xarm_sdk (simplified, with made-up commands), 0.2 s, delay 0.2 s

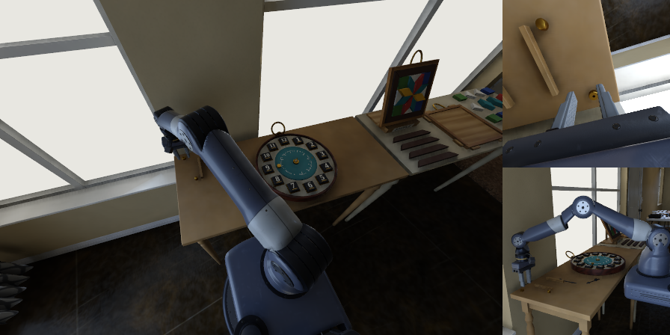R 641 267 50, 0 0 -100, 0 100 0, 34. Base. Camera 10 133 733, 56 -18 -81, -30 -95 0
arm.set_servo_cartesian([641.2, 267.1, 50.5, 179.9, -0.1, 179.8])
arm.set_gripper_position(265)
base.move(0.0, 0.0, 0.0)

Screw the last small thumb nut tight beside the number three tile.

arm.set_servo_cartesian([641.3, 265.9, 50.7, 179.8, -0.2, 179.8])
base.move(0.5, 6.9, 0.0)
